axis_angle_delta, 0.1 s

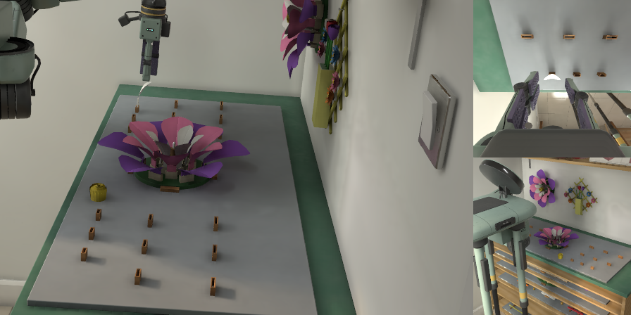R 492 390 127, -6 0 -100, 0 -100 0, 48. Base. Camera 668 -1512 695, 4 92 -39, 100 -1 8

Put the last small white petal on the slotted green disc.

position: -0.1 0.0 -2.1; rotation: 0.99 0.12 -0.03 0.3
base: 0.0 0.0 0.0
